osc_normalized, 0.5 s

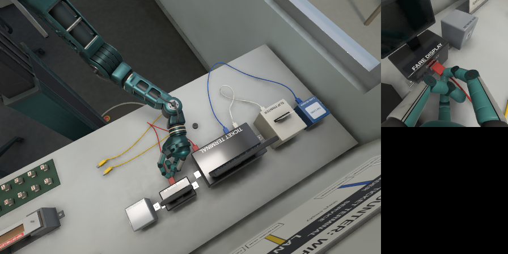R 163 -525 48, -61 -53 -59, -32 84 -43, 16, tips 0 29 106, 5 3 147, -11 7 156. Base. Camera 202 -677 798, 15 34 -93, 87 -49 -5

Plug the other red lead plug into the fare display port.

[0.001, 0.028, -0.004, 0.000, 0.000, 0.000, 0.99, 0.000, 0.000, 0.000, 0.000, 0.000, 0.000, 0.000, 0.000, 0.000, 0.000, 0.000, 0.000]
